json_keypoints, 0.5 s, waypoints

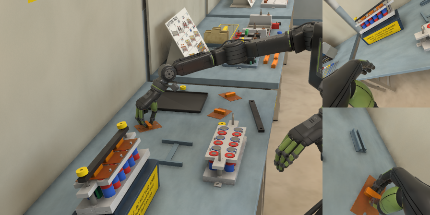R 714 -279 17, 0 0 -100, 96 28 0, 10, tips 15 35 124, 23 60 125, 6 59 125, -10 41 57, -21 40 52. L 404 428 199, -1 0 -100, -100 4 1, 96, tips 15 16 120, 21 -110 122, 4 -110 123, -12 -111 120, -28 -108 100. Base. Camera 922 1377 822, -15 -90 -40, -98 18 -4
{"right": {"points": [714.0, -279.6, 136.9, 700.0, -283.8, 16.8, 728.7, -275.2, 16.9], "thumb": [15.4, 34.6, 124.2], "index": [22.5, 59.9, 125.1], "middle": [5.8, 59.2, 125.3], "ring": [-9.7, 40.8, 57.1], "little": [-21.4, 40.5, 52.3]}, "left": {"points": [405.1, 428.3, 319.4, 346.4, 430.7, 199.8, 462.3, 425.6, 199.1], "thumb": [15.4, 15.8, 120.4], "index": [21.1, -109.6, 121.5], "middle": [3.8, -110.5, 123.3], "ring": [-12.3, -110.9, 119.7], "little": [-28.0, -107.8, 99.9]}, "base": [0.0, 0.0, 0.000]}

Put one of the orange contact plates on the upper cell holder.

{"right": {"points": [713.0, -275.2, 149.2, 703.5, -277.9, 29.2, 722.8, -272.4, 29.2], "thumb": [17.9, 61.1, 112.8], "index": [21.5, 46.9, 120.1], "middle": [5.2, 43.7, 117.7], "ring": [-10.6, 42.3, 55.8], "little": [-21.7, 42.1, 50.8]}, "left": {"points": [405.1, 428.2, 319.5, 346.4, 430.6, 199.9, 462.3, 425.5, 199.1], "thumb": [15.3, 15.8, 120.4], "index": [21.1, -109.6, 121.6], "middle": [3.9, -109.9, 123.0], "ring": [-12.3, -110.9, 119.6], "little": [-28.3, -109.0, 99.1]}}
